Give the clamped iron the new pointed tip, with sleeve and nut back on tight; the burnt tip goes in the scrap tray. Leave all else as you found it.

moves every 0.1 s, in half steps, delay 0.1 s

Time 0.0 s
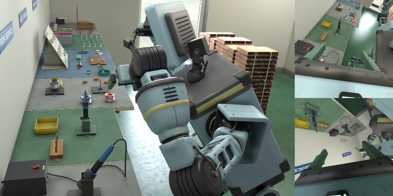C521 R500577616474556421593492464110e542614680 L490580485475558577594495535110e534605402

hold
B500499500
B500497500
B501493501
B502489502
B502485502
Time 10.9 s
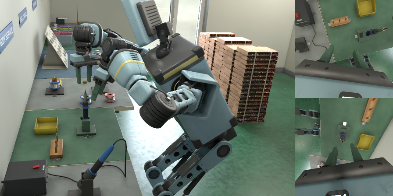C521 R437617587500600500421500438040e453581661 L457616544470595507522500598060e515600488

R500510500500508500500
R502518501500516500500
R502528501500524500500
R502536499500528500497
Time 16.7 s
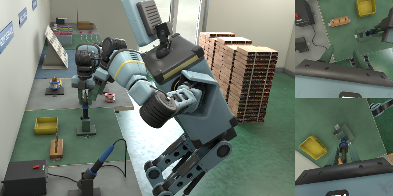C521 R439643587500600499589500455032e447599664 L457616544470595507522500598060e515600488

R500500500500612500500
R500500500500610500500
R498500499500612500500
R498500499502612499500
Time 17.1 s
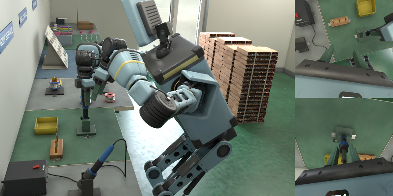C521 R439643587499600499537499407032e447597665 L457616544470595507522500598060e515600488

R500500500502612499500
R500498500500610500500
R499500502500610500500e503482503
R499500502500612500500
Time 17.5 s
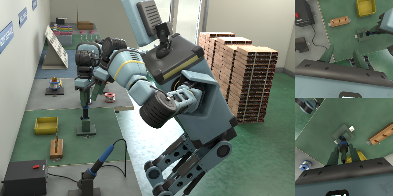C521 R439643587500600500456500410032e447594665 L457616544470595507522500598060e515600488

R500498500500612500500
R501500498501610498500
R500500500502602499500
R500500500502566501500
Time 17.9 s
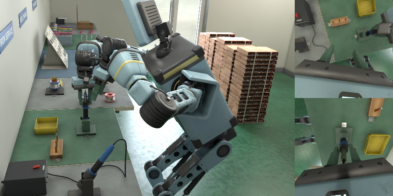C521 R439643587500600501403500476032e448591664 L457616544470595507522500598060e515600488

R500500500500524500500
hold
hold
R500500500500452500468
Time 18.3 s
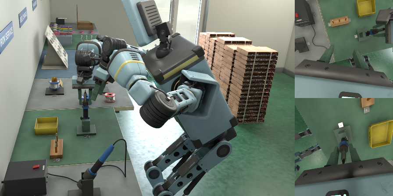C521 R439643587500600500403500477032e448591664 L457616544470595507522500598060e515600488

R500500500500406500500
R500500500498390499500
R500500500498390501500
R500500500498388501500
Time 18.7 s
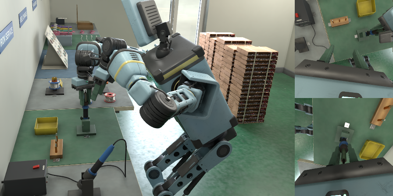C521 R439643587500600500451500413024e448594665 L457616544470595507522500598060e515600488

R500500500500388500500
R502500501500388500500
R502500501500388500500
R502500501498388499500e499504504
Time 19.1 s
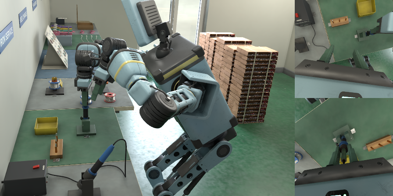C521 R439643587500600500522500402024e447597664 L457616544470595507522500598060e515600488

R502500501498390499500
R502500501498390499500
R501500502498388499500
R501500502498390499500
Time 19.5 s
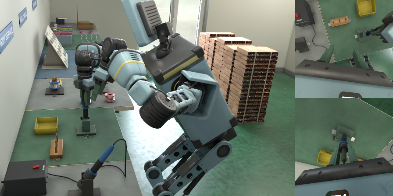C521 R439643587500600500586500450024e447598664 L457616544470595507522500598060e515600488

R501500502498388499500
R501500502500388500500
R501500502500388500500
R501500502500388500500
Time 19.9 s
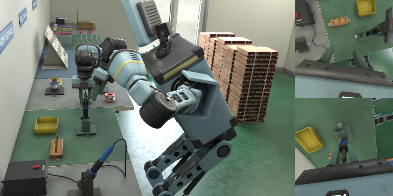C521 R439643587500600500591500541024e446600664 L457616544470595507522500598060e515600488

R499500502500390500500
R499500502500390500500e499502502
R499500502500388500500
R499500502500388500500
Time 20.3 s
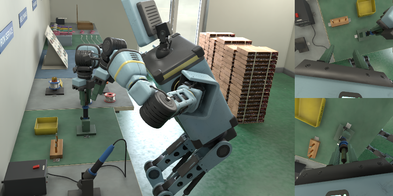C521 R439643587500600500541500591024e446601663 L457616544470595507522500598060e515600488

R499500502498388499500
R499500502498388499500
R499500502500406500510
R499500502500482500508
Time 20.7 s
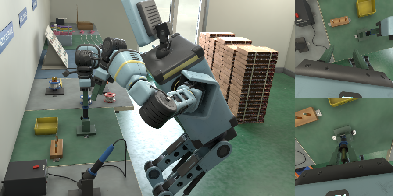C521 R439643587500600501464500593025e446603663 L457616544470595507522500598060e515600488

R500500500500564500500
R501500498500604500500
R501500498500612500500
R500500500500612500500e499488504
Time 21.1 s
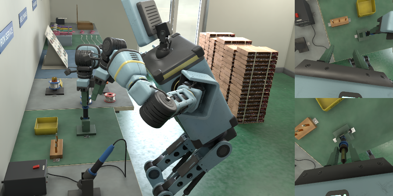C521 R439643587501600500526500596032e446602663 L457616544470595507522500598060e515600488

R499500502502610501500
R500500500502612501500
R501500498500612500500
R500500500500610500500
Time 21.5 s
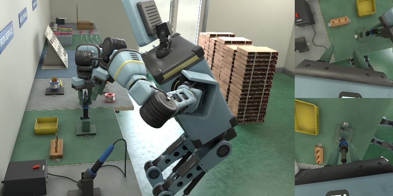C521 R439643587500600500589500545032e446600664 L457616544470595507522500598060e515600488

R499500502500610500500
R500500500500610500500
R500500500500610500500
R500500500500612500500
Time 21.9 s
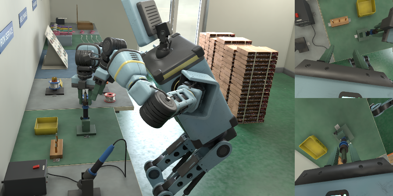C521 R439643587500600499590500455032e446599664 L457616544470595507522500598060e515600488

R500500500500612500500
R500500500502612501500
R500500500502610499500
R500500500500612500500
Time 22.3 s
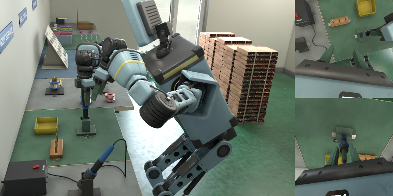C521 R439643587500600500537500407032e447597664 L457616544470595507522500598060e515600488

R500500500500610500500
R500498500500610500500e504480499
R500500500500612500500
R500500500500612500500
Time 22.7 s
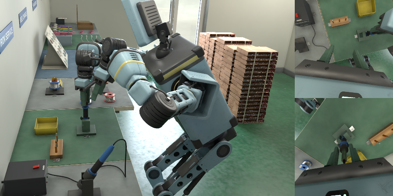C521 R439643587499600500456499410032e448594665 L457616544470595507522500598060e515600488

R498500501501610498500
R500500500501610498500
R500500500502604501500
R500500500502566501500
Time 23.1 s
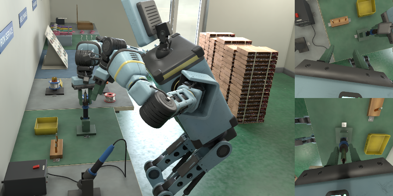C521 R439643587499600500404500470032e448591665 L457616544470595507522500598060e515600488

hold
R500500500
hold
R500500500500492500468
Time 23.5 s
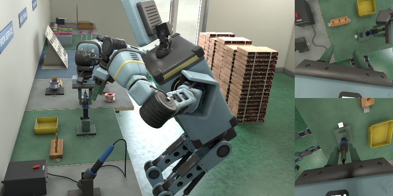C521 R439643587500600501402500480032e448591664 L457616544470595507522500598060e515600488

R500500500498454499500
R500500500498412499500
R500500500500392500500
R500500500500388500500
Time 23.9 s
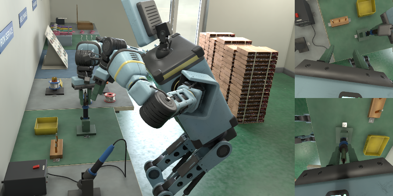C521 R439643587500600500434500425024e448593665 L457616544470595507522500598060e515600488

R500500500500388500500
R500500500498390499500
R502500501498388499500
R502500501498388499500
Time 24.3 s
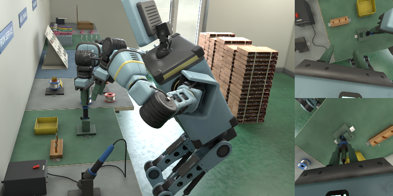C521 R439643587500600500511500401024e447596664 L457616544470595507522500598060e515600488

R502500501498388501500e498506501
R502500501498390499500
R502500501498390499500
R501500502498388499500
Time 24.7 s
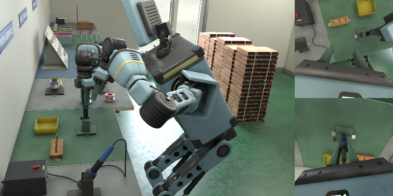C521 R439643587500600500581500441024e447598664 L457616544470595507522500598060e515600488

R501500502498388499500
R501500502499390498500
R501500502501390498500
R501500502500388500500
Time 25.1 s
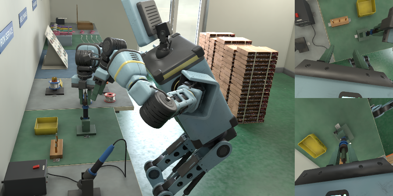C521 R439643587500600500598500520024e446600664 L457616544470595507522500598060e515600488

R501500502500388500500e500502500
R501500502500390500500
R499500502500388500500
R499500502500388500500
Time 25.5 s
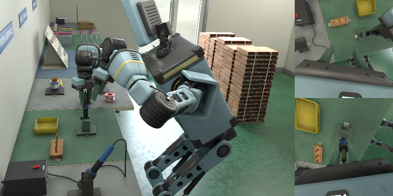C521 R439643587500600500560500580024e446601663 L457616544470595507522500598060e515600488

R499500502500388500500
R499500502500388500500
R499500502500388500500
R499500502498406499510
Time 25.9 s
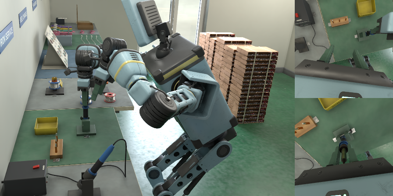C521 R439642587500600501480499598024e446603663 L457616544470595507522500598060e515600488

R499500502500482500508
R500500500500564500500
R501500498500602500500
R501500498501610498500e500488500
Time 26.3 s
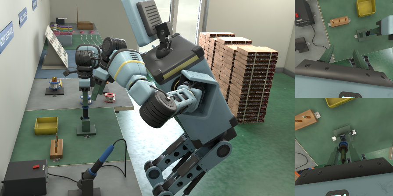C521 R439643587500600500505500600032e446603663 L457616544470595507522500598060e515600488

R500500500501612498500
R500500500502612501500
R500500500502612501500
R500500500500612500500
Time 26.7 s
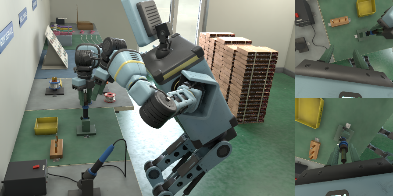C521 R439643587501600500577499563032e446600663 L457616544470595507522500598060e515601488

R500500500500612500500
R500500500500610500500
R500500500500610500500
R500500500502610501500
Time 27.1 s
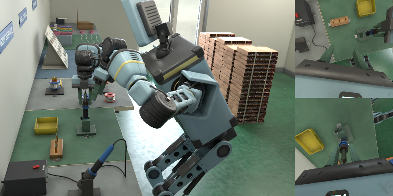C521 R439643587500600499597499475032e446599664 L457616544470595507522500598060e515601488

R500500500502612501500
R500500500500612500500
R500500500500610500500
R500500500500610500500
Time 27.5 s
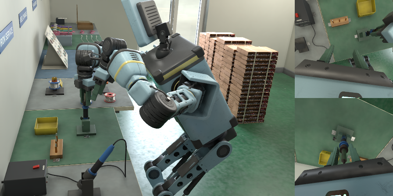C521 R439643587500600499556500417032e447597665 L457616544470595507522500598060e515601488

R500500500500612500500
R499500502500612500500
R500498500501612498500
R498498499501612498500
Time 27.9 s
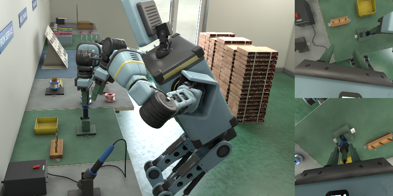C521 R439643587500600499475499403032e447595665 L457616544470595507522500598060e515601488

R500500500502610501500
R500500500502610501500
R500500500500610500500e504482499
R500500500501604498500
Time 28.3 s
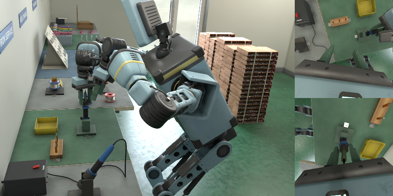C521 R439643587499600500408499462032e448592665 L457616544470595507522500598060e515600488

R500500500500566500500
R500500500500524500500
hold
R500500500
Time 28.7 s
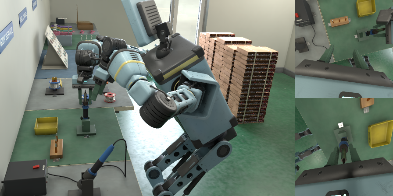C521 R439642587500600500402500481032e448591665 L457616544470595507522500598060e515600488

R500500500500492500468
R500500500500454500500
R500500500500414500500
R500502500500394500500
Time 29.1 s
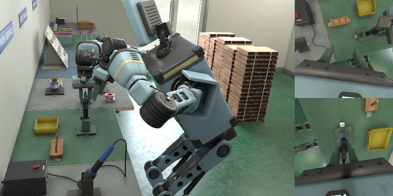C521 R439642587500600500419500441024e448592665 L457616544470595507522500598060e515600488

R500502500500390500500
R500502500500388500500
R500502500500388500500
R500502500498390499500
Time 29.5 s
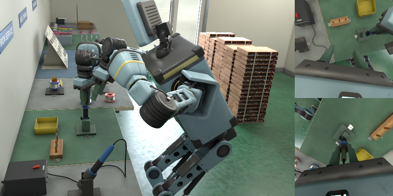C521 R439642587500600500479500402024e447595664 L457616544470595507522500598060e515600488

R502502501498390499500
R502502501498390499500e499502504
R502502501498390499500
R502502501498390499500
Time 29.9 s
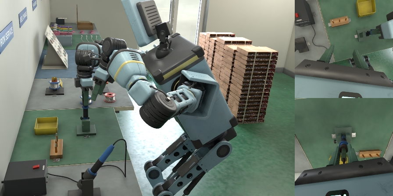C521 R439642587500600500565500424024e447597664 L457616544470595507522500598060e515601488

R502502501498388499500
R501502502498390499500
R501502502500390500500
R501502502500390500500
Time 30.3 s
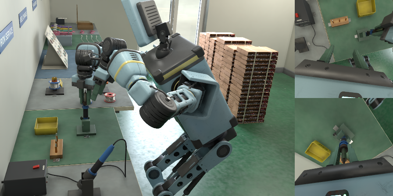C521 R439642587500600499599500486024e447599664 L457616544470595507522500598060e515600488

R501502502501388498500
R501502502500390500500
R501502502500390500500
R499502502500390500500
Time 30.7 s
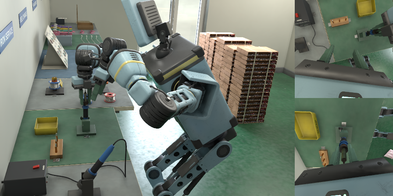C521 R439642587500600500570500571024e446601664 L457616544470595507522500598060e515600488

R499502502500390500500
R499502502500390500500
R499502502500390500500e500498500
R499502502500390500500
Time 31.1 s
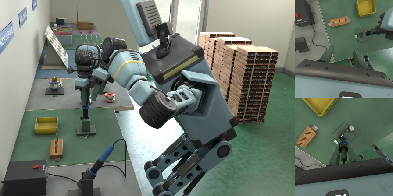C521 R439642587500600500495500600024e446602663 L457616544470595507522500598060e515600488

R499500502500390500500
R499500502500390500500
R500498500498390499500
R500498500500390500500
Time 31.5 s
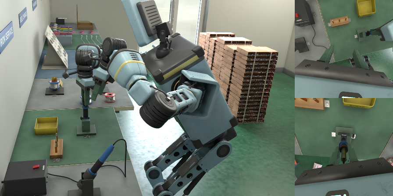C521 R439642587500600500430500572024e446603663 L457616544470595507522500598060e515600488

R500498500500398500500
R500498500500436500500
R500500500500476500500
R500500500
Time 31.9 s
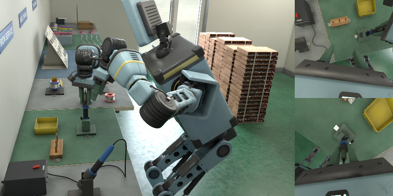C521 R439642587500600500405500530024e446603663 L457616544470595507522500598060e515600488

hold
R500500500500502500510
R500500500500500500509
R500500500500500500500
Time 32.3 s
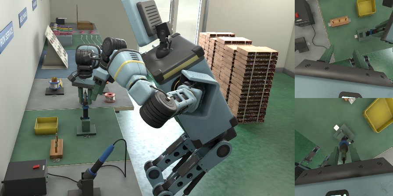C521 R439642587500600500405500530033e446603663 L457616544470595507522500598060e515600488

hold
R500496500500504500500
R500484500500516500500e502480501
R500472500500530500500e506460500
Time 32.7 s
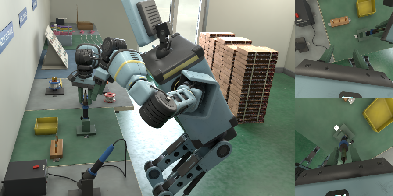C521 R439640587500600501406500535033e446602663 L457616544470595507522500598060e515600488

R500476500500536500500e506462500
R500488500500536500500e504480501
R500496500500522500500e501498498
hold
